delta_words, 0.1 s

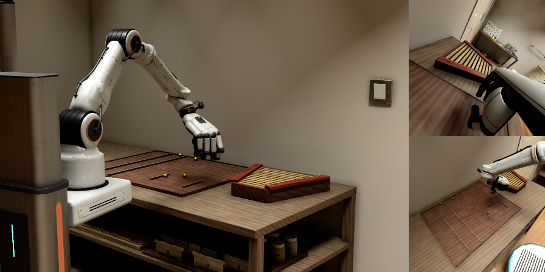R 12 505 2243, 3 100 1, 71 -2 -70, 13, tips 24 42 155, 25 91 157, 9 62 105, -14 57 93, -31 56 84. Base. Camera 1414, 0 18 98, 100 0 0

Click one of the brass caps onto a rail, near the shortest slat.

R left 44 down 5 away 27 ccw 1 tipleft 1 open 1t500500500i499500500m500500500r500500500l500500499 B500500500
